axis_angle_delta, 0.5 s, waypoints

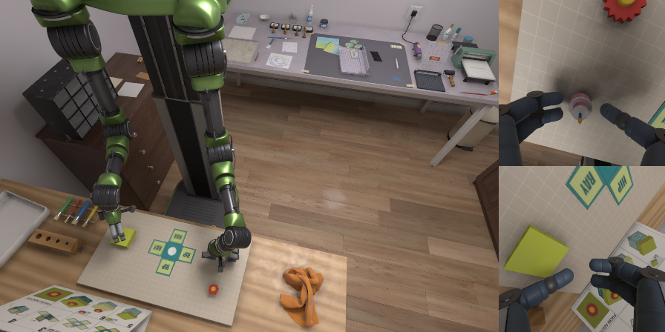R 521 -65 914, 49 17 -85, 60 64 48, 20, tips 0 -19 130, 12 18 130, -12 18 131. L 488 344 835, 0 0 -100, 25 -97 0, 45, tips 0 32 130, 12 -31 130, -12 -31 130. Base. Camera 794 527 1940, -58 -13 -81, -22 98 0

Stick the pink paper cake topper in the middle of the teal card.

right position: 0.0 0.0 0.0; gripper: 2.0; thumb: 0.0 0.0 0.0; index: 0.0 -0.1 -0.1; middle: 0.0 0.0 0.0
left position: 0.0 0.0 0.0; gripper: 2.8; thumb: 0.0 -0.9 0.0; index: 0.0 0.9 0.0; middle: 0.0 0.9 0.0
base: 0.0 0.0 0.0
